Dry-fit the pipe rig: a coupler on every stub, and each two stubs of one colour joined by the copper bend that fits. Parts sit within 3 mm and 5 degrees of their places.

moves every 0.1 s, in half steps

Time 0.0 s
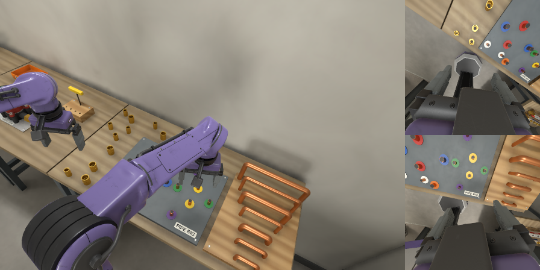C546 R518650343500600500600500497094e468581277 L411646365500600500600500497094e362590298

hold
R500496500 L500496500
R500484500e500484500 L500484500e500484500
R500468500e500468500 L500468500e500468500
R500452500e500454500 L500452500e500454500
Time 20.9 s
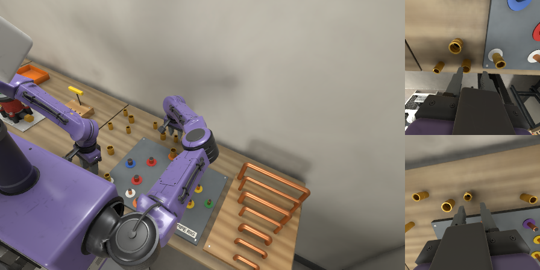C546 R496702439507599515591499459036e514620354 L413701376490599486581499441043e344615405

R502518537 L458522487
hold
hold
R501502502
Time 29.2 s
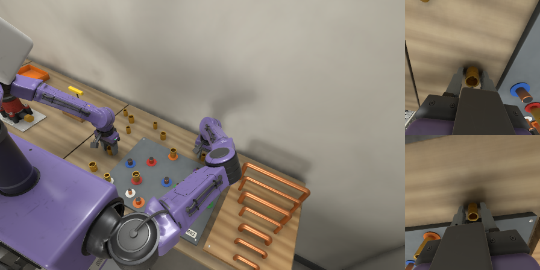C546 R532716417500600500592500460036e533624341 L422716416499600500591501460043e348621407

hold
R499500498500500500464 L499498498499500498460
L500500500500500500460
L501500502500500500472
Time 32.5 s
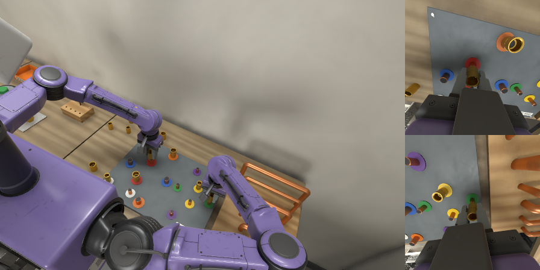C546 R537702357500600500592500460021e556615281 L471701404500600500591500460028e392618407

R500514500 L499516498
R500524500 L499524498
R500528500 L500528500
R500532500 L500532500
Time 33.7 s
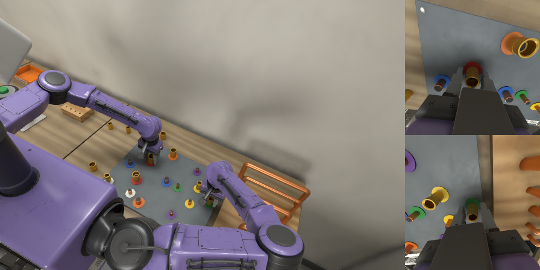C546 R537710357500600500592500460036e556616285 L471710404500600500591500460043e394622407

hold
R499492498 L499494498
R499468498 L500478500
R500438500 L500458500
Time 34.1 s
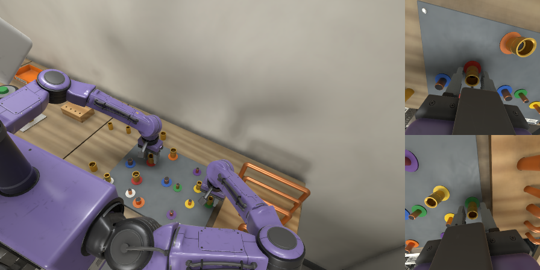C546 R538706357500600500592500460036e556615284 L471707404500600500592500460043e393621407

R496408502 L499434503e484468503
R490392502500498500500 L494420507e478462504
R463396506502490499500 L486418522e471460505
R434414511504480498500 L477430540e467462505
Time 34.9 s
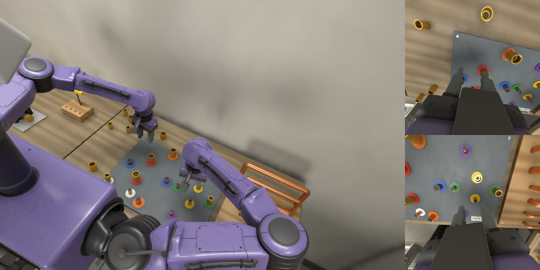C546 R514685361502600507599499483036e555608287 L463690419500600500591500460043e383613409

R378520522512462501500 L454520581e470522507
R376520523512462501500 L455520579e469524506
R376520523512462501500 L455522579
R374518524512464501500 L454522581
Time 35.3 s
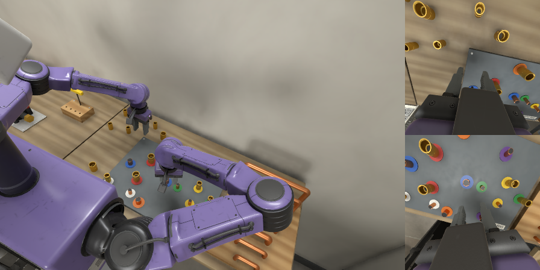C546 R491688366500599514600499507036e552603305 L454694434500600500591500460043e377617410

R373518522511464504500e456490612 L454522581
R373518522511462504500e450500610 L456522580
R375520521512462506500e443510604 L456520580
R375520521512462506500e437514601 L458520580
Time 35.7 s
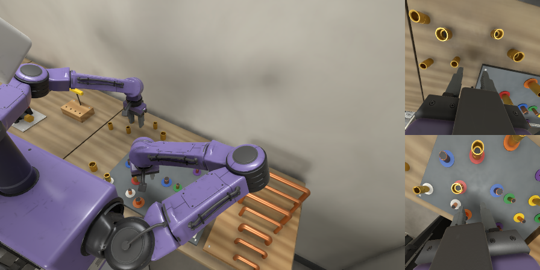C546 R469692370495598519595499530036e542601326 L446698449500600500591500460043e375621410

R373518522512464506500e432520594 L456520580
R373518522512462506500e427526588 L455522579
R372518523510462506500e425530580 L457522578
R373518522511462508500e419534572 L459520572
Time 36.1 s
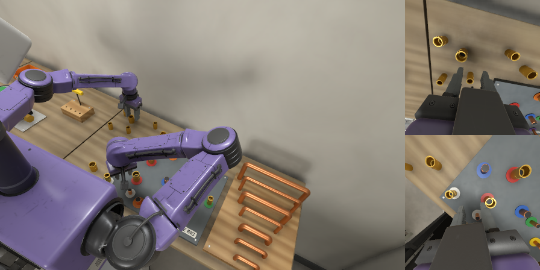C546 R446695374487596523586499552036e529605343 L438702463500600500591500460043e377625410

R373518520511464508500e422538564 L466516560
R373518520509464509500e418542556 L473510546
R373518520509462509500e421544548 L486506527
R373516522509462509500e416544542
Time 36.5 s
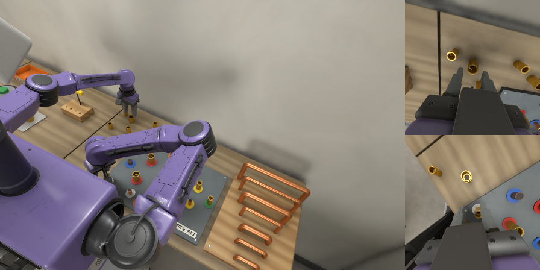C546 R420699378476594523569500572036e510614356 L434704471500600500591500459043e381629409

R373516520509462509500e417546535
R374516520509462509500e416548529
R374518520507462510500e419554521
R377516521507464510500e416552515
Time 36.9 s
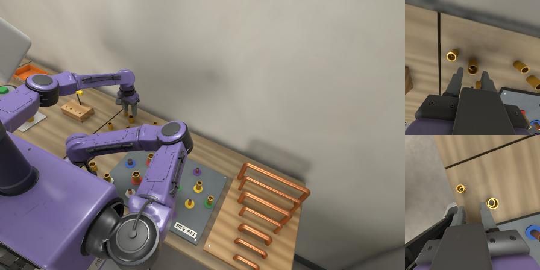C546 R400702381467592520553500585036e498621359 L434704471500600500591500460043e381629409

R393516517505470511500
R417512513504476509500
R451506510
R480502505504494503500
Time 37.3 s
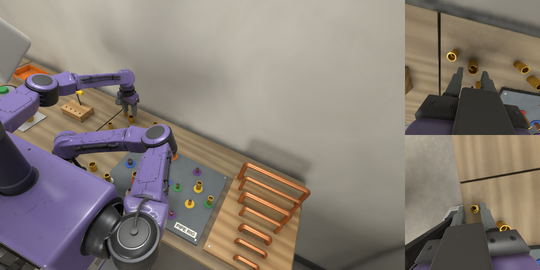C546 R386704383460590517541501591036e487627361 L434704471500600500591500460043e381629409

hold
hold
hold
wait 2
R499500503
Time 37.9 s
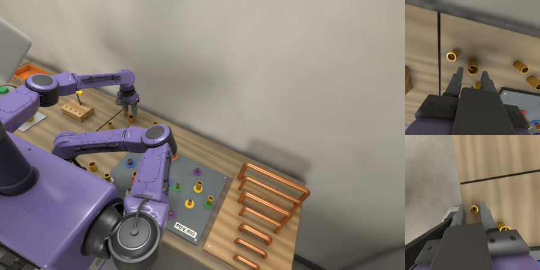C546 R386704383460590518541500591036e486627361 L434704471500600500591500460043e381629409

hold
hold
hold
R502526499 L500524500
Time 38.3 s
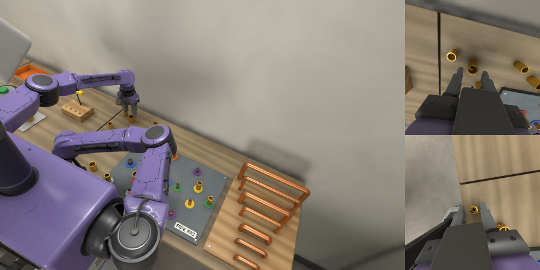C546 R386704383460590518541500591036e486627361 L434704471500600500591500460043e381629409

R502550499e492532497 L502548499
R502564499e491542495 L501564497
R500558500 L502560499
R502540499 L500540500
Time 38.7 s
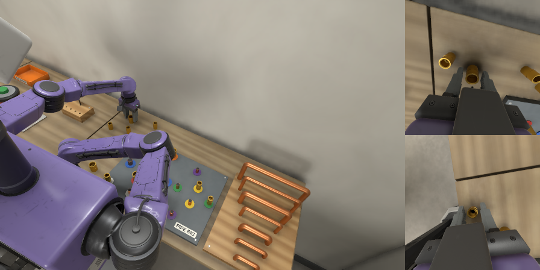C546 R386715383460590518541500591036e485633360 L434715471500600500591500460043e384634408

hold
L500502500500500500500
R499500498500500500464 L500500500500500500460
R500500500 L500500500500500500460
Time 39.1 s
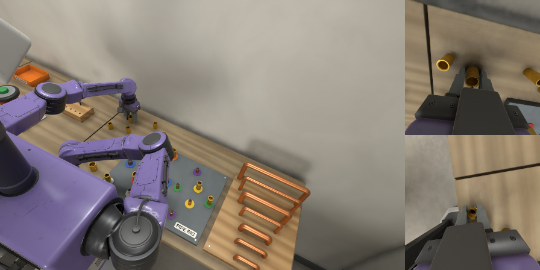C546 R386716383460590518541500591021e484634360 L434716471500600500591500460029e386636408

L500500500500500500465
hold
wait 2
R500468500
R502436499e513466505
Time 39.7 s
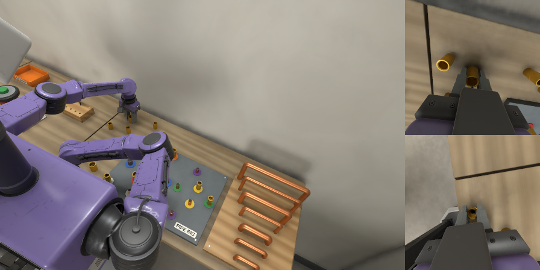C546 R386715383460590518541500591021e484634360 L434716471500600500591500460029e386635408

R504402500e520448506
R514390498e535440503 L502496499
R544396495498504501500e557436499 L503474496
R576418493500506500500 L506450493
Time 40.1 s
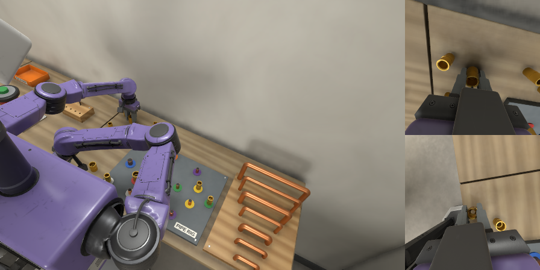C546 R389696383460590518541500591021e491623361 L434715471500600500591500460029e385635408

R603454489500510500500e600456482 L517432474e461458512
R618484484500510500500e608476471 L532432447
R627504484497512499500e614488461 L546448425
R628510486497512499500e608492453 L552466413
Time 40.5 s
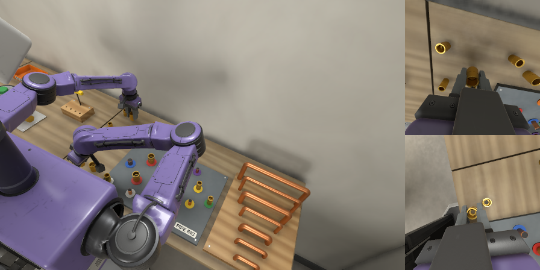C546 R412691380461590521548500588021e515617354 L440703461500600501591500460029e377626410

R628514486499512498500e609494444 L557482406
R627514484499512498500e604496435 L559486406
R627512484499512498500e600498426 L561486405
R627514484500514500500 L558488404
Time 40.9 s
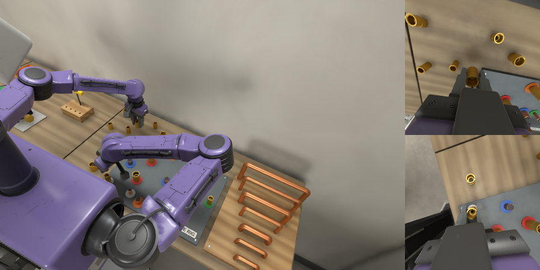C546 R432693378463590524554500584021e529616344 L450701447500600500591500460029e377623410

R630514485500514500500 L557486405
R630514485500512500500 L557486406
R627512484499512498500e578504388 L557486406e534484497
R627512482499512498500e568510382 L559486406e537486494
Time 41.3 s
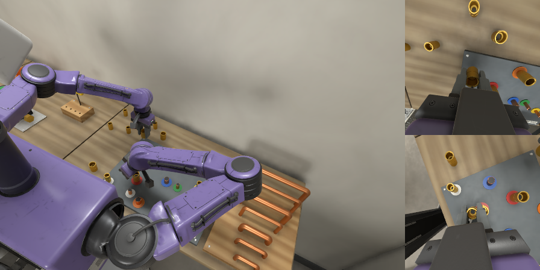C546 R456695375465590527560500580021e545616326 L460698429500600500591500460029e382619410

R627514480497512499500 L559486406e542490491
R628516475498512501500 L557486406
R625514470500512500500 L557486406
R624512463499512498500 L557486406e556486482
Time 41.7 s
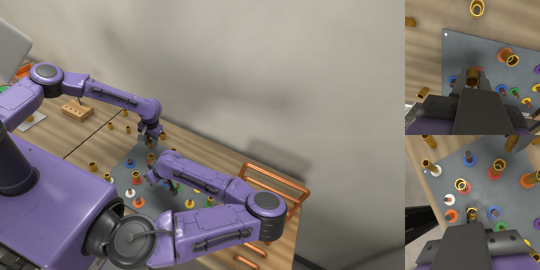C546 R479697371466590529566500575021e555618302 L471696412500600500591500460029e391616407

R622512458499512498500 L557486405e555492481
R620514454499512498500 L557486406
R618514451500512500500 L557486406
R616514450500512500500 L557488406e562492468
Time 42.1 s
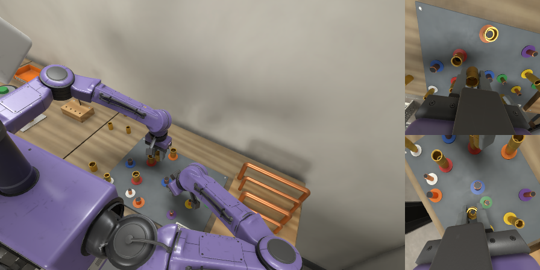C546 R503699362469590532572500569021e554623270 L483693393499600500591500460029e405614402

R600512455497510499500 L553504411e560504467
R579510465497508499500 L546524420e558520468
R548506480 L532542447
L517548474
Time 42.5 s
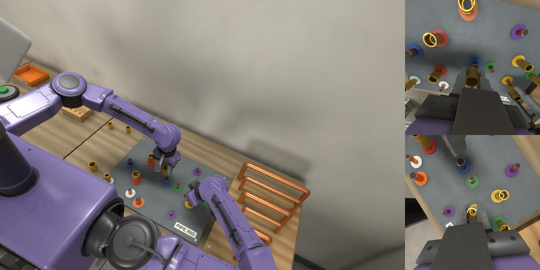C546 R516701357471590533575500566021e551625262 L490697380499600500591501460029e412616397

R504502498500502500500 L506536493
hold
hold
L499498498
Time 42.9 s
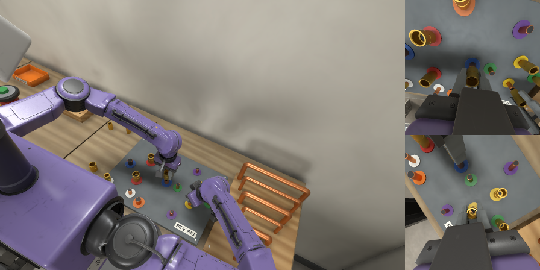C546 R516701357471590533575500566021e551625261 L491701379500600500591500460029e414619396

hold
R500500500 L500500500
R500508500 L498508501
R500516500 L498516501
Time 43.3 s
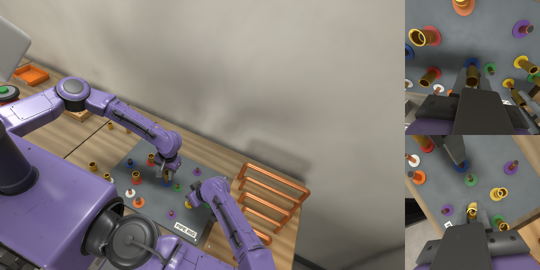C546 R516701357471590533575500566021e551625261 L491702379500600500591500460029e414619396

R500524500 L500522500
R500528500 L500528500
R500530500 L500530500
R499530498 L500532500e499520498
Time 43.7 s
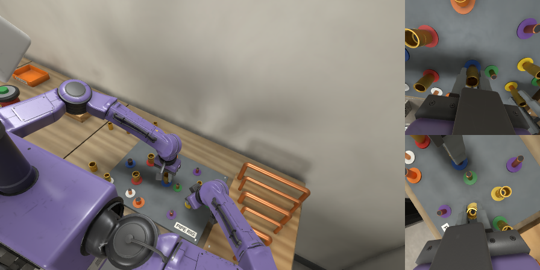C546 R516706357471590533575500566021e552625263 L491707379499600500591500460029e415621396

R500520500e503506505 L500520500e498518501
hold
hold
hold
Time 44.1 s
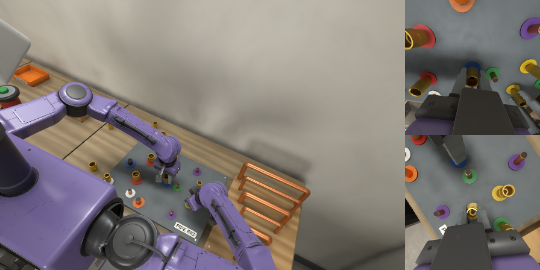C546 R516709357471590533575500566021e552625264 L491709379500600500591500460029e415623396

hold
R500504500500500500515 L500504500500500500514
hold
R500502500
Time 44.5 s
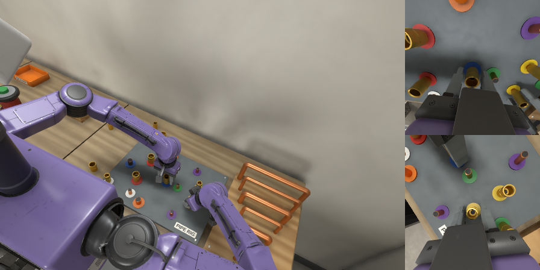C546 R516709357471590533575500566036e552626264 L491710379500600500591500460043e415624396

hold
R499486498 L497482499
R500466500 L497450499
R506448493499498498495 L494418507500500500494e481450511
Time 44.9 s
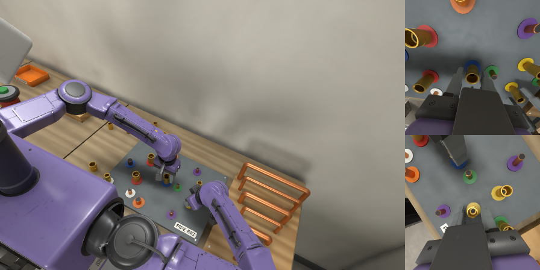C546 R517706356471590533575500566036e552626263 L491704379500600500591500459043e414621396

R517440481496496495500 L486398518e468442517
R535452461492492493500 L468408540e455452526
R553474444489488492500 L446438568e435466535
R564494430489484490500 L429476589e421484539
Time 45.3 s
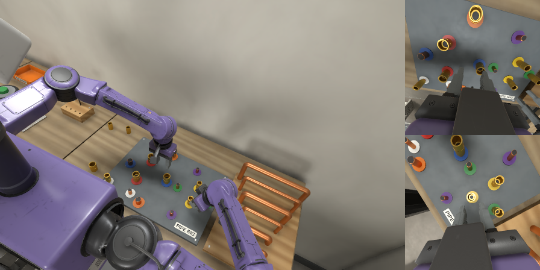C546 R525698347474593527571500571031e546628251 L483689390500600500591500459037e403612402

R571504425488484488500 L423506599e419502538
R572506424487484486500 L421520599e419512534
R572504424486484484500 L421524599e421516529
R574504423486482484500 L421526599e424516523
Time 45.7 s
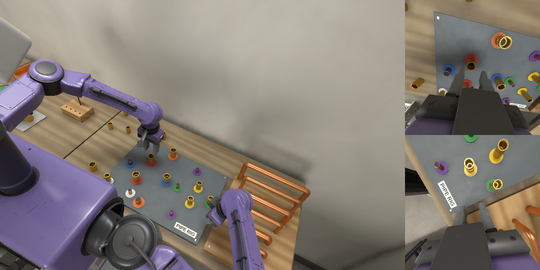C546 R538699333480596517563499578031e539630242 L468693408500600500591500459037e388614408

R574504423487482486500 L422526601e429520518
R574504423487484486500 L421526599e429520514
R574504423488484484500 L421524599e436522510
R574504423488484484500 L421524599e443520507
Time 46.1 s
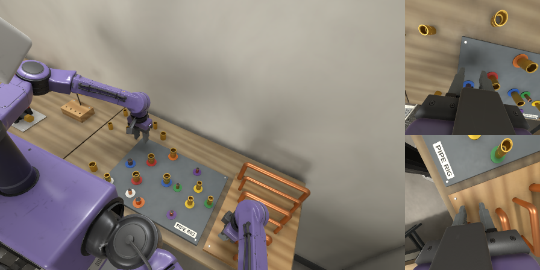C546 R550699321486599510556500583031e535631237 L456697424500600500591500459037e378617410

R574504423488484484500 L421524599e449520504
R573504426490484485500 L421524599e453522503
R571504426490484485500 L421524599e459520502
R564502434491486486500 L428524591e468518498
